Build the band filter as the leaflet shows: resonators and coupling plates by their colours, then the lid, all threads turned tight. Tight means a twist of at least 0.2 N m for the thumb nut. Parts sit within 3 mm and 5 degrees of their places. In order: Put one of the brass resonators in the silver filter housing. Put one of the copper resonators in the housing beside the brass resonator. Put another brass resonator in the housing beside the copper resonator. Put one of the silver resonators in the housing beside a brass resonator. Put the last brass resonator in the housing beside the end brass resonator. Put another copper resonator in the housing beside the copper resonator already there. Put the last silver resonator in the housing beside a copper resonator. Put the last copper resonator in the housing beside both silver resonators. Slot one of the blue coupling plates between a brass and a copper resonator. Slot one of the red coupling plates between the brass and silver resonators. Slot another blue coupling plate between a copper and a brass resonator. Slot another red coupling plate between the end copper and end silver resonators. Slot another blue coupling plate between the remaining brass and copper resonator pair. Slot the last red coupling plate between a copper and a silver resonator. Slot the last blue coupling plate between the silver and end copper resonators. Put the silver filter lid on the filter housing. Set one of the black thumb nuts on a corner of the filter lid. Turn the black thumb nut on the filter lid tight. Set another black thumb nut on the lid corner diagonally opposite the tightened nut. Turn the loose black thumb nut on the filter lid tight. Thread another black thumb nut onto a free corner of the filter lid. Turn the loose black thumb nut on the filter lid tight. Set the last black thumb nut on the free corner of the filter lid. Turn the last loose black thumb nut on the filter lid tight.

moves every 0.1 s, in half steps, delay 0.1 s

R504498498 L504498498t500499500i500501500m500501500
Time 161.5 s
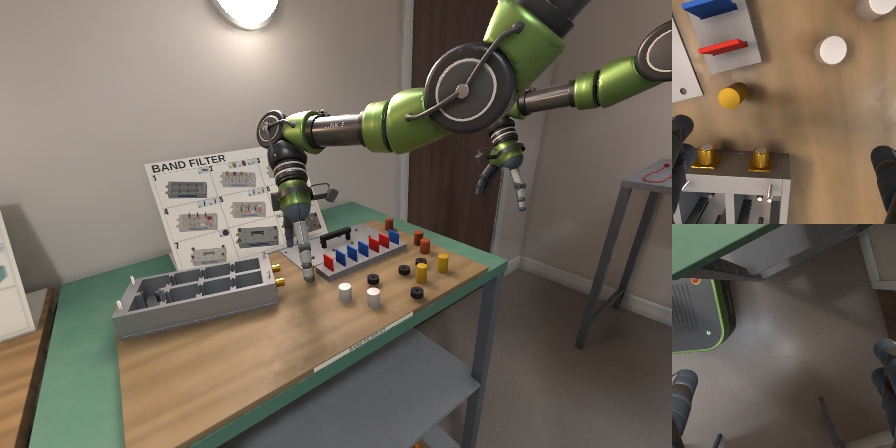C523 R606574459500600500472501596126t500425646i512574647m488574647e654492412 L476575389500600500528500404126t500575645i512426647m488426647e542502359

R502498500504500504500 L506494504502504504500t500491500i500509500m500509500
R504498504510502508500 L510488512504508508500t500488500i500512500m500512500
R508498506518502514500 L518480522506516514500t500489500i500511500m500511500
R516494504524504519500 L527472531508522520500t500489500i500511500m500511500
R530486499531506525500 L539462539508528524500t500489500i500511500m500511500
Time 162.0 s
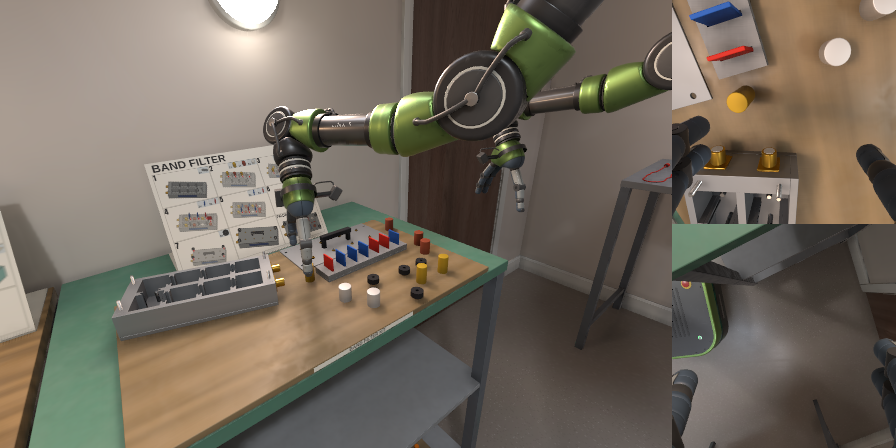C523 R606574460497600504473496596126t500425646i512574647m488574647e656496409 L477573391497600501524502403109t500564646i512437647m488437647e545504359

R544476491537508527500 L549452547511534526500t500489500i500511500m500511500
R564462481539510529500 L559444553509538528500t500489500i500511500m500511500
R583450468541512529500 L565438559509542528500t500489500i500511500m500511500
R601440458539514527500 L571436561507544526500t500489500i500511500m500511500
R615434448537518525500 L575434564506544524500t500489500i500511500m500511500
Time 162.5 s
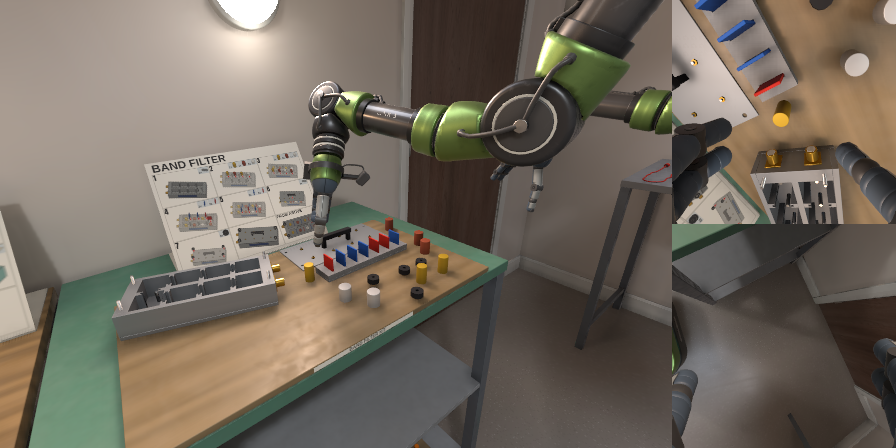C523 R614570459480594527481469593126t500425646i512574647m488574647e674513390 L485564401481598510500510401077t500548646i512453647m488453647e560513355

R621432443532520521500 L581432566504544522500t500489500i500512500m500512500
R625432439528522517500 L583430568504546522500t500488500i500512500m500512500
R629436439524524513500 L587428570504546522500t500498500i500501500m500501500
R629438441522526512500 L592428572504546522500t500489497i500508498m500508498
R629444441518528508500 L594428574504546520500t500495500i500505500m500505500
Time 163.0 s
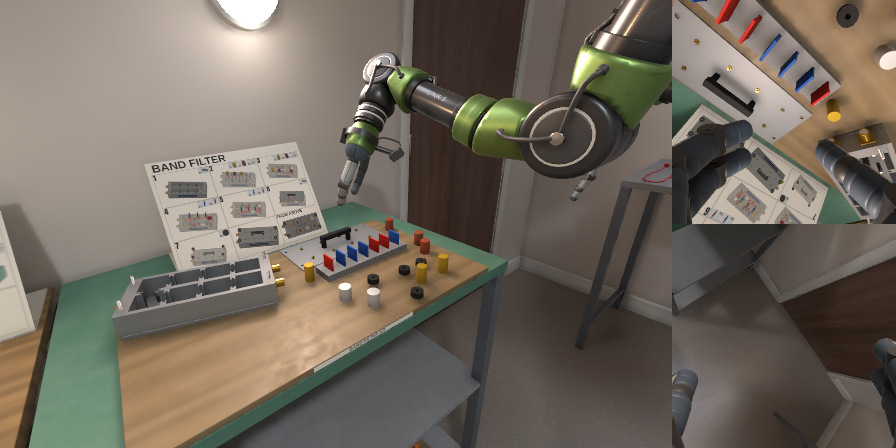C523 R640556448473581552501447585126t500425646i512574647m488574647e694522363 L502550416470593522465511407048t500533646i512468647m488468647e573517352

R629446441514530506500 L598426576502546520500t500490498i500508499m500508499
R625452443512532504500 L600426576502546518500t500481494i500515496m500515496
R617458450510532504500 L602428576502544518500t500496499i500504499m500504499
R601466456508530502500 L596434572502542518500t500506502i500497501m500497501
R583474464504526500500 L589438566502538516500
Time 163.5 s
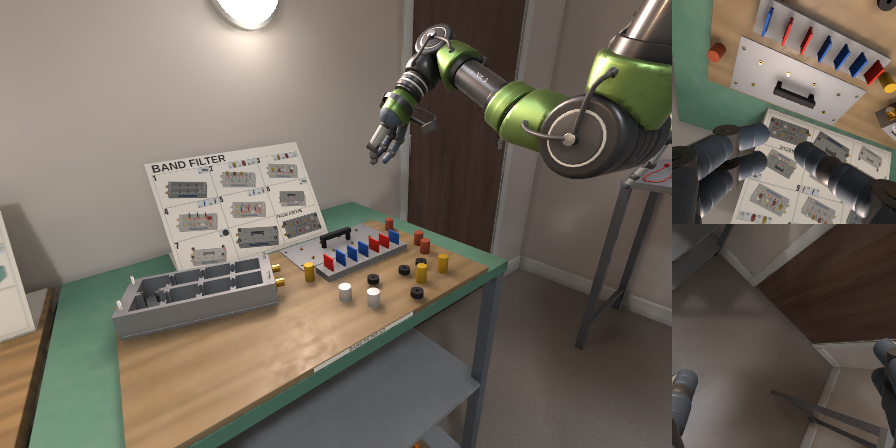C523 R663546439480575563518440578126t500425646i512574647m488574647e703519339 L519537430466588532439506421018t500516642i512481644m488481644e580518353

R557482475502520500500 L577448556502532512500
R534490485 L565456547502526510500
L547470531500518506500
L526482517500510504500
L512492506
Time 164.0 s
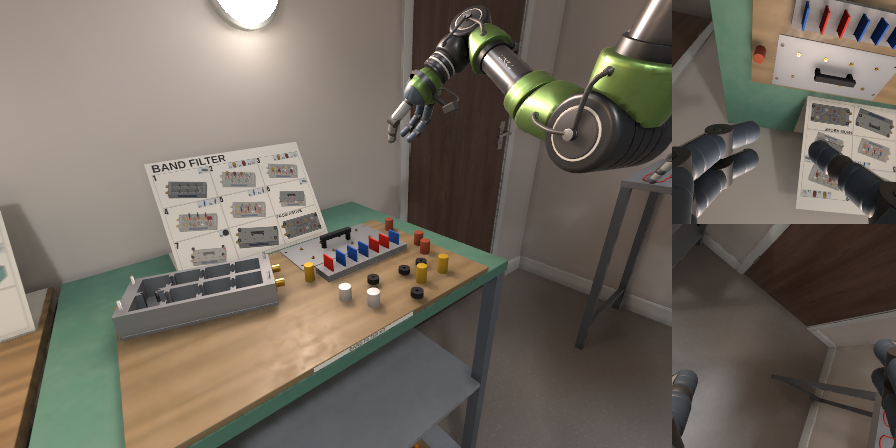C523 R675543435488574566528439574126t500425646i512574647m488574647e702517330 L534526442466585540423500436036t500527645i512474646m488474646e584517356

hold
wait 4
L500498496
R502498496
hold
hold
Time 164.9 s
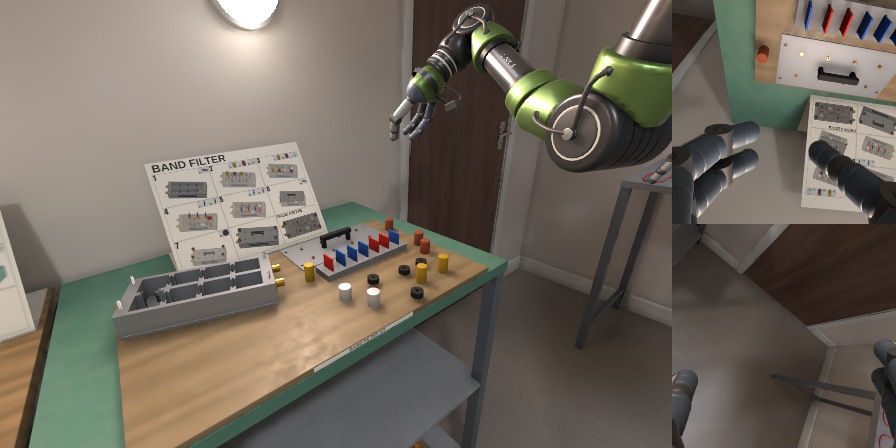C523 R675543435488574566528439574126t500425646i512574647m488574647e702517330 L535526443467585541422500437036t500527645i512474646m488474646e584517356

hold
hold
B500501500
B500507502
B499517505
B498530508
